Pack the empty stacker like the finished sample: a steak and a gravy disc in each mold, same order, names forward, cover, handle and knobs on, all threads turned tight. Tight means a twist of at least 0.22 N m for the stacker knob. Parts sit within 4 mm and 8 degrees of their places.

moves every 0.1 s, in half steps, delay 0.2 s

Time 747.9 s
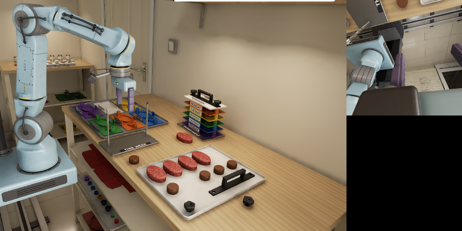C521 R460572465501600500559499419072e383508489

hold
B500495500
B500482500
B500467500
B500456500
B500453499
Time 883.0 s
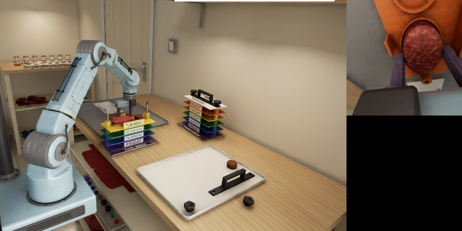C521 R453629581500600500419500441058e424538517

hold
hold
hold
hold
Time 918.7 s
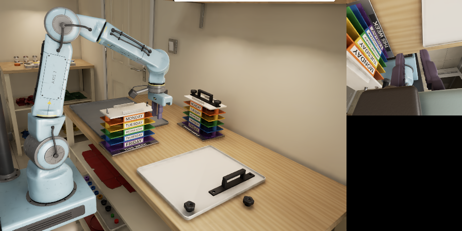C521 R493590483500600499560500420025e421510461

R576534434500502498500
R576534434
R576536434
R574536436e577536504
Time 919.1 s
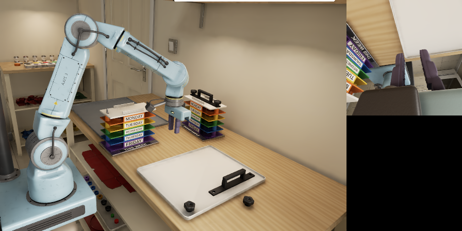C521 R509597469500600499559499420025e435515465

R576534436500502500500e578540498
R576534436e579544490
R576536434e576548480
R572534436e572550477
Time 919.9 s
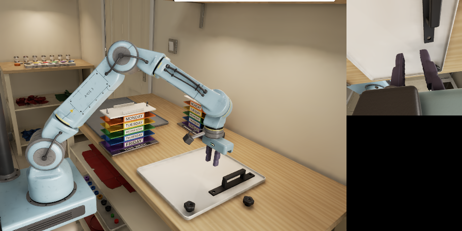C521 R541612442500600500558500419025e467533462

hold
hold
R525508506
R551514511
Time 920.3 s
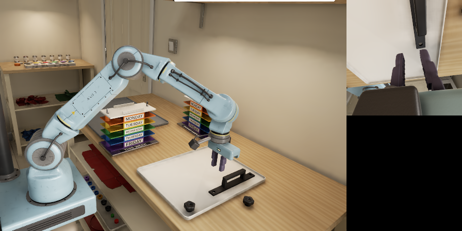C521 R545614440501600500558499419025e471535460

R568522513500498502500
R561522512
R543528508
R520536502
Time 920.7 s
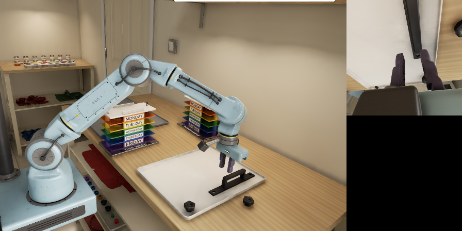C521 R554616442500600500558500419025e478543460

R506534495
R503530494
R502516498
hold
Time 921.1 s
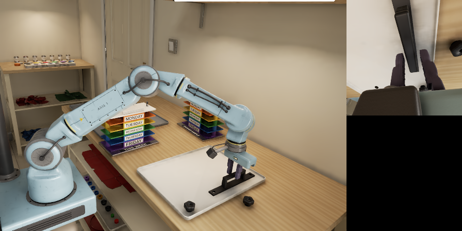C521 R560623442500600500559500419025e483550459

hold
R500500500500500500475
hold
hold
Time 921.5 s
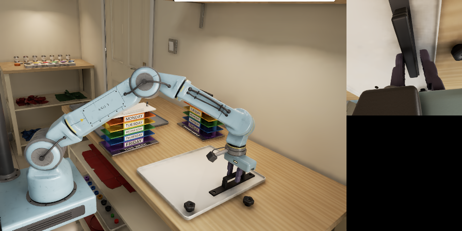C521 R560625442500600500559500419025e484551459

hold
hold
hold
hold
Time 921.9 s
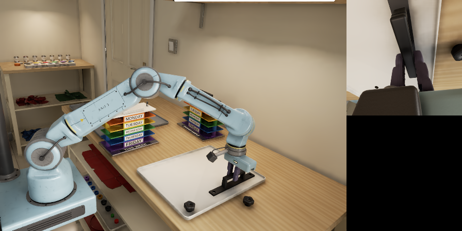C521 R560625442500600500559500419015e484551459

hold
R500484500
R500468500
R500462500
R500468500
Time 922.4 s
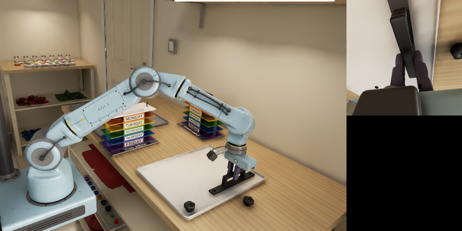C521 R560623442500600500559500419015e484551459

R500482500
hold
hold
R474486519
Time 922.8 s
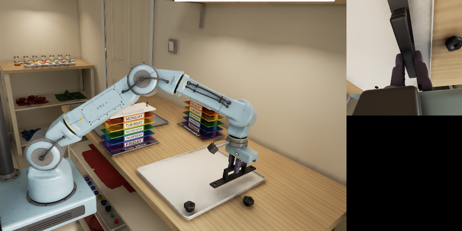C521 R560618442500600500559500419015e482549459

R444470540
R425458554e432432543
R423460554
R419460558
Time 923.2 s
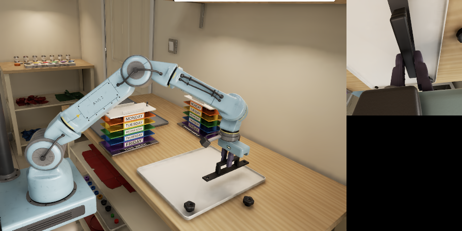C521 R552613448500600500559500419015e477542461

R417458559498498500500
R419458558
R419458556
R417456559
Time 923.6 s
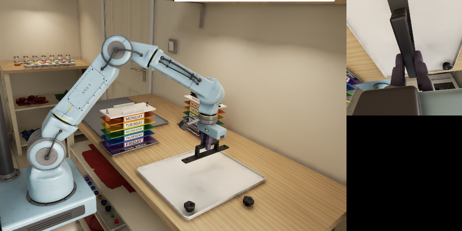C521 R535605460501600499559499419015e460529468

R419458558500498502500
R419460558
R419458556
R419458558
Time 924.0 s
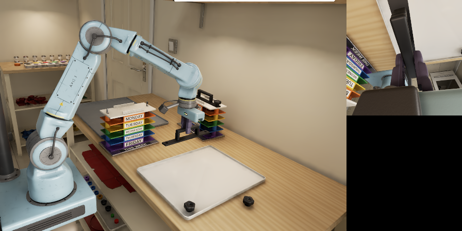C521 R517596472500600499560499420015e442518469

R419458558
R421458558
R421458556500498500500
R419458558
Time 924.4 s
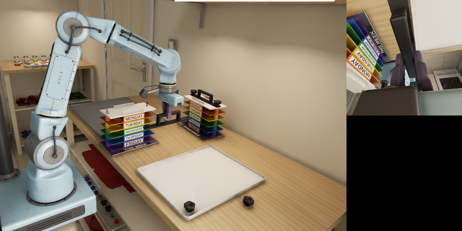C521 R499587484500600500560500420015e426512465

R417458559
R419462558
R417466559
R416484561
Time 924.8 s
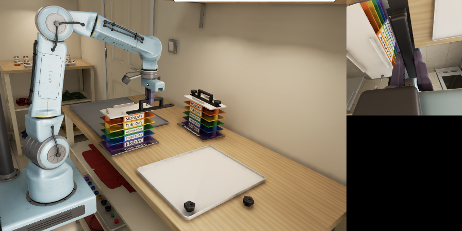C521 R481578497500600500560499420015e414509458

R419504558
R431520549500498500500
R449526535
R474518519
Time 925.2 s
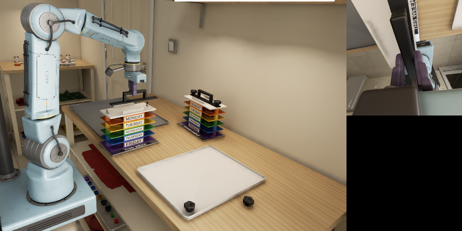C521 R463576509500600500561499420015e408508453

hold
R500500500
hold
hold
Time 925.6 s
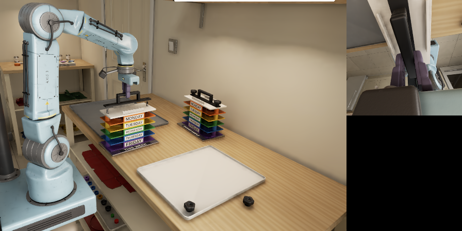C521 R458579512500600500561500421015e407508453

R500504500
R502508500
R502512500
R500510500
R500510500
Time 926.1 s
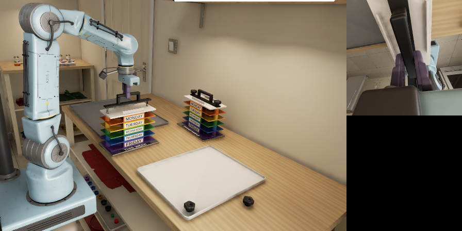C521 R458580512500600500561500421015e407508453

R500508500
R500510500
hold
hold
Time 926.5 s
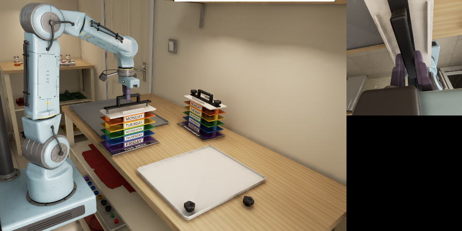C521 R458582512500600500561500421015e407508454

hold
R500508500
R500516500
R500518500
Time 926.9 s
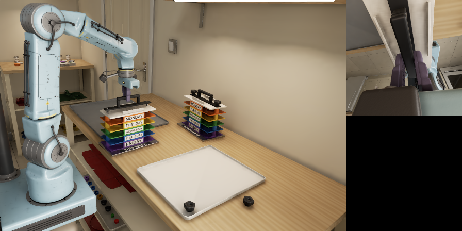C521 R458583512500600500561500421015e407508454

R500514500500500500510
R500508500500500500508
hold
hold
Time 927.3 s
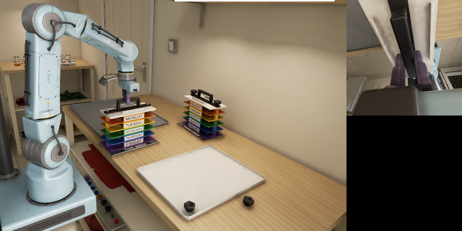C521 R458586512500600500561500421017e408508455

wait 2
R498498500
R498490502
R498460504
R504432498
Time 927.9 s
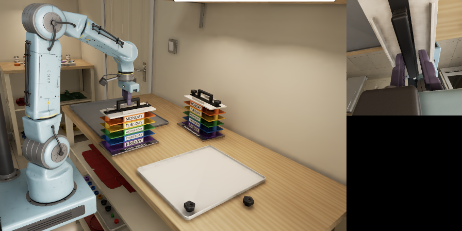C521 R458586512500600500561500421023e408508455

R528442475500496500500
R555476450500494500519
R576500436500492502500
R579514430500490502500
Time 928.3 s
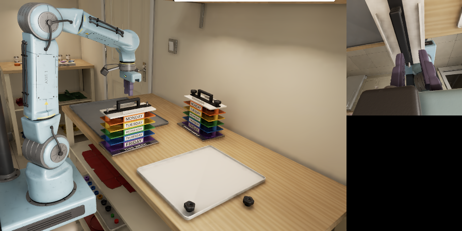C521 R462575509501600500563499422023e407508452

R581528428500490500500
R577536428500490500500
R577540428500490500500
R578540432500490500500
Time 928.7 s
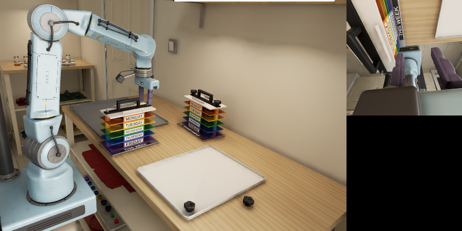C521 R479579494500600500568500427042e410508454

R579540430500490498500
R579540430500490498500e558516534
R579540430500490500500
R579542430500490500500
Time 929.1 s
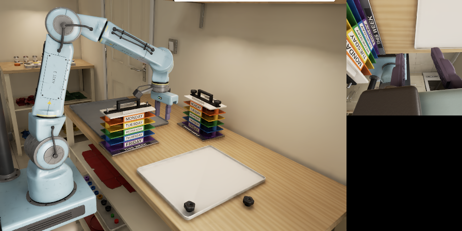C521 R496588479500600500573500432042e420510460

R577540430500490498500
R577540430500490498500
R579540430500492500500
R579540430500492500500
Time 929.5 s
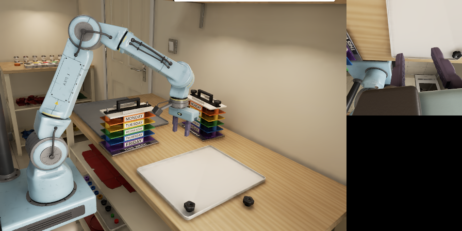C521 R513597464500600500579500438042e436515466

R577540430500490498500
R578540432500490498500
R580540432502490500500
R579542430502490500500e581560470
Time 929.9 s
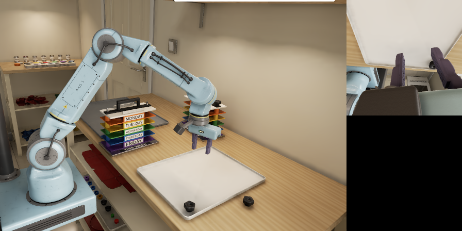C521 R530605449500600499583500444042e454524465

R579542430500490498500
R576538434500490498500
R578538432500490500500
R578540432500492500500
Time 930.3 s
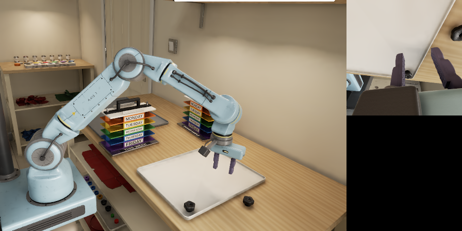C521 R547614434500600500587500450042e472536458

R567536443500492498500
R550526457500494498500
R528512477
hold
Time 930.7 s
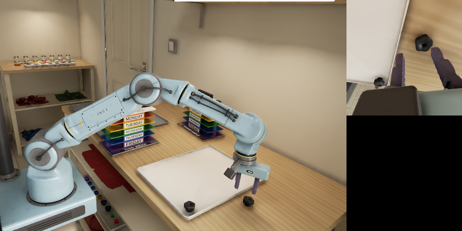C521 R563622420500600499590500456042e486553447

hold
hold
R502518500502498500500
R502534500502496500500
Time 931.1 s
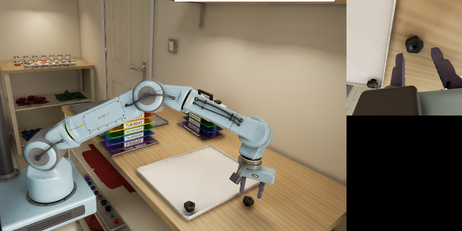C521 R565623419500600499590500457042e489557444

R504538498500498500500
R506528499
R504514500
hold
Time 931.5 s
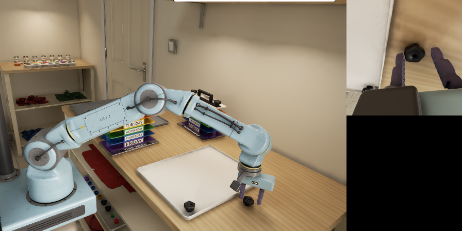C521 R566629418500600500591500458042e490560443

hold
R500500500500500500460
R500500500500500500460
R500500500500500500461
hold
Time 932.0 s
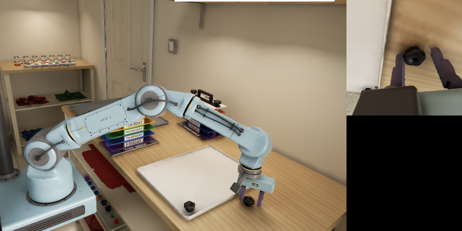C521 R566630418500600500591500458039e491561443

hold
hold
R500480500
R500460500
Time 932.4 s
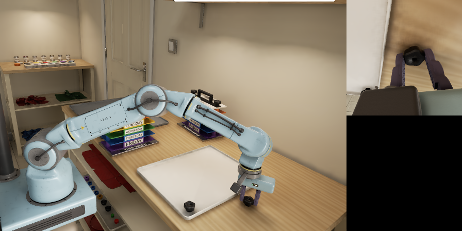C521 R566630418500600500591500458031e491561443

R500452498
R500462500
R500478500
hold
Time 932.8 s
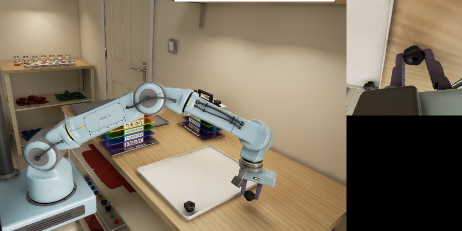C521 R566624418500600500591500458031e490559443

hold
R500500500
R496498504500498500500
R479488526500486500500
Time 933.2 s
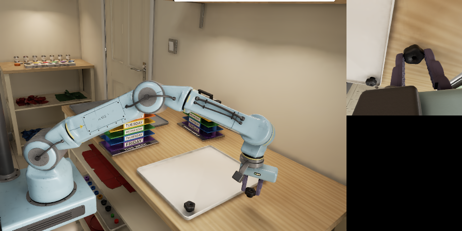C521 R566621418500600500591500458031e489558443

R459476552500474500500e464440542
R446466568500466500500e451428549
R443464572500462500500
R441464572500462500500
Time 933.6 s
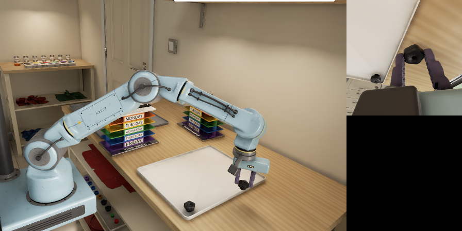C521 R560617426500600500595500470031e485551447

R441464574500462500500
R443466572500462500500
R441466572500462502500
R439464574500462502500
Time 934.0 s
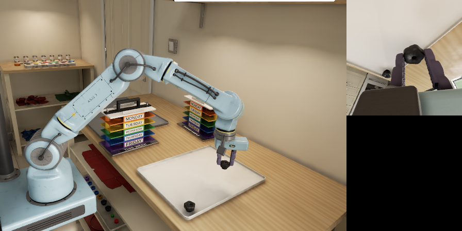C521 R547610441501600500600499498031e472536455

R441464572500462500500
R441464572500462500500
R443466572500464502500
R445468572500462502500
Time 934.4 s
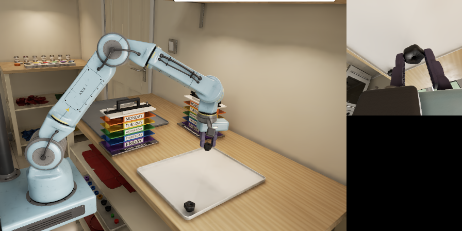C521 R534602457501600500596500527031e459526459

R443466572502462500500
R441466570502464500500
R443466570500464500500
R443466572500462502500
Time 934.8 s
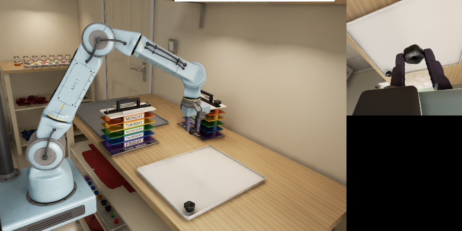C521 R521595473500600500584500553031e446519461

R443466574500462502500
R441466574500462500500
R443466570500464500500
R441466572500462500500
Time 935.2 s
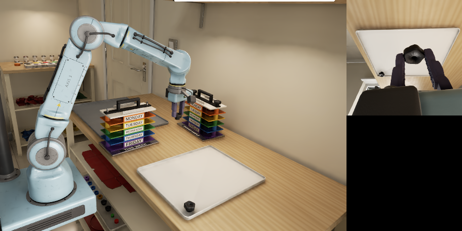C521 R508588488500600500566500575031e436514462

R441466574500462500500
R441470572500462502500
R443474572500462502500
R443490572502464500500
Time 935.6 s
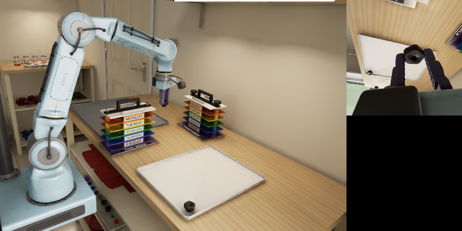C521 R495581504500600500542500591031e428512463

R445506570502466500500
R451520557500470500500
R464528544500476500500
R482520524
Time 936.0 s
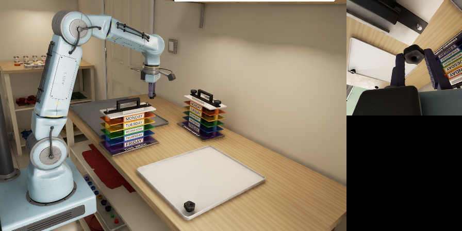C521 R483579519500600500516500599031e424511465

hold
R500500500
hold
R500502500
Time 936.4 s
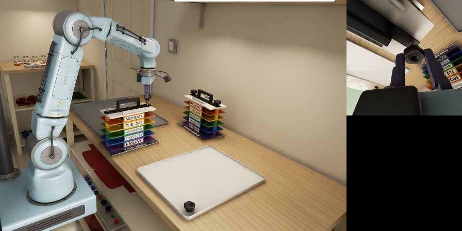C521 R479583523500600500508500600031e424512467

R500508498500498500500
R500512498
R500510498
R500510498
R500508500
